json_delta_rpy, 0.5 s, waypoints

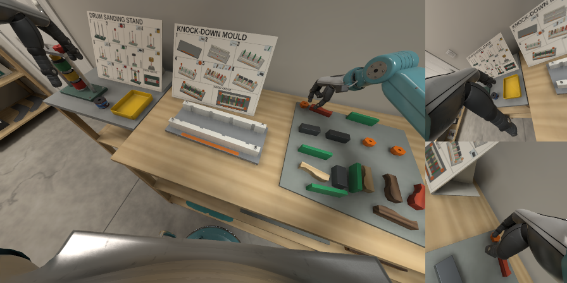R 643 -367 913, 1 0 -100, 98 21 1, 13, tips 15 27 125, 16 66 126, 6 43 74. L 466 365 1121, 0 0 -100, -97 -25 0, 96, tips 15 12 123, 21 -106 124, 4 -106 125. Base. Camera 163 5 1292, 57 4 -82, 7 -100 0

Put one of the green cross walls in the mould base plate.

{"right": {"position": {"x": 0.5, "y": 0.2, "z": -0.2}, "rotation": {"roll": 0.2, "pitch": 0.1, "yaw": -0.8}, "grip": 0.13, "thumb": {"thumb_x": -0.2, "thumb_y": 0.6, "thumb_z": -0.8}, "index": {"index_x": -0.2, "index_y": 1.1, "index_z": -0.5}, "middle": {"middle_x": 0.2, "middle_y": 0.2, "middle_z": -0.3}}, "left": {"position": {"x": -0.8, "y": -0.5, "z": 0.8}, "rotation": {"roll": 0.2, "pitch": 0.1, "yaw": 0.0}}, "base": {"forward": 1.6, "left": 42.6, "turn_left": -4.2}}
